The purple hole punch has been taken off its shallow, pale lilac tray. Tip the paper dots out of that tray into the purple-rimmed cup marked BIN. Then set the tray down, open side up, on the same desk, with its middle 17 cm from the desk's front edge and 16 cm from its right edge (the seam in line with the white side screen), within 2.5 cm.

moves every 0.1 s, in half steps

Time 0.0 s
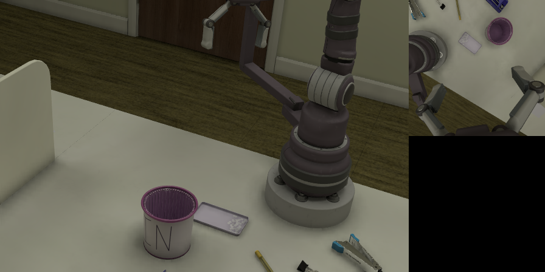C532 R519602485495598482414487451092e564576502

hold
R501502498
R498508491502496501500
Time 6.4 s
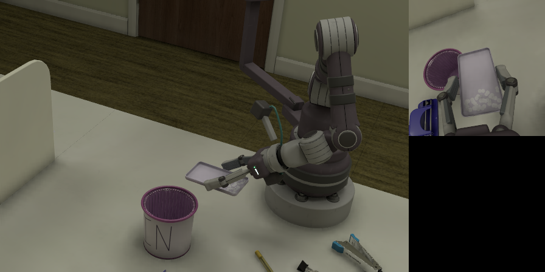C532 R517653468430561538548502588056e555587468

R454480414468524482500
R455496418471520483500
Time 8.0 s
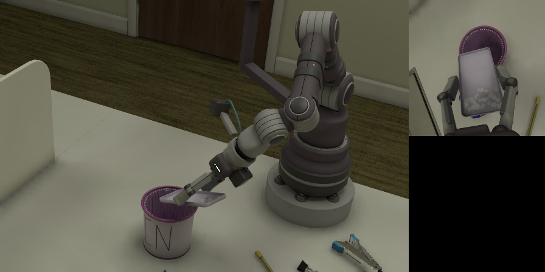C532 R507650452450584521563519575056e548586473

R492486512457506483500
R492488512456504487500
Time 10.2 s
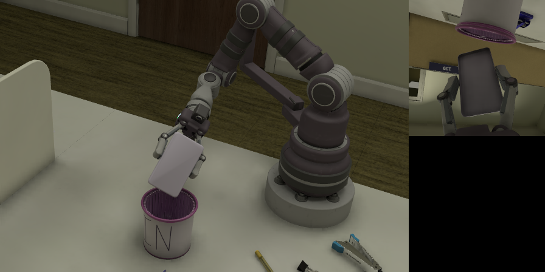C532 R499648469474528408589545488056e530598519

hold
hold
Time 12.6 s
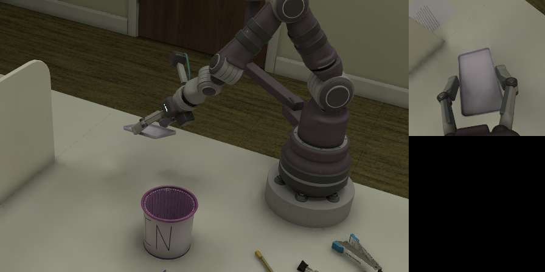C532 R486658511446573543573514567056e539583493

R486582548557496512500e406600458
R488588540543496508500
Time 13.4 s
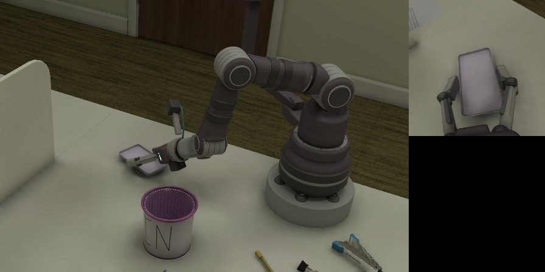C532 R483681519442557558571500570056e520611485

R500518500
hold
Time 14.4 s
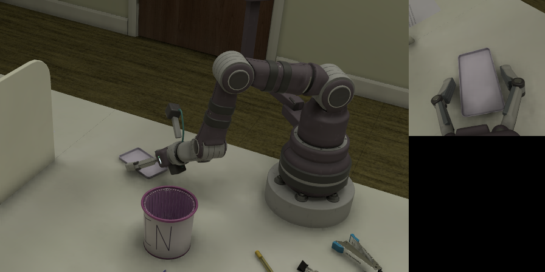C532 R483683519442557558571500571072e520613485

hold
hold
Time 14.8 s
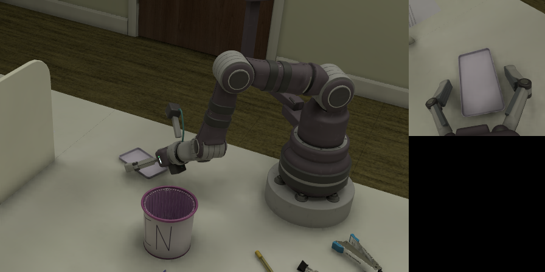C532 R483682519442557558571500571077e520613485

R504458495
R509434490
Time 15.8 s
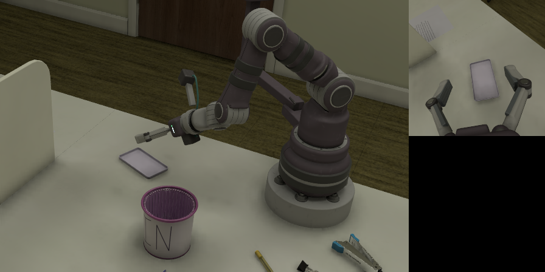C532 R489662514442557558571500571077e530593484

hold
hold
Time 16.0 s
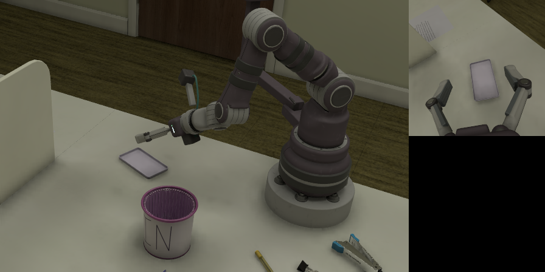C532 R489662514442557558571500571077e530593484

hold
hold
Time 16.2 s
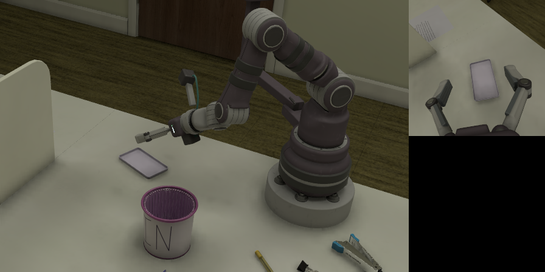C532 R489662514442557558571500571077e530593484

hold
hold
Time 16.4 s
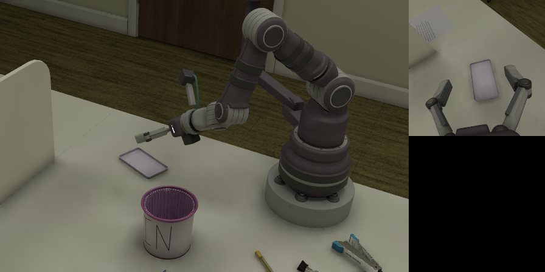C532 R489662514442557558571500571077e530593484

hold
hold
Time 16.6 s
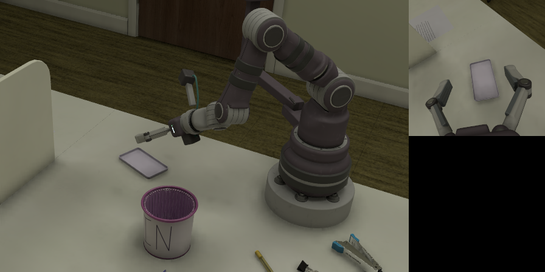C532 R489662514442557558571500571077e530593484

done
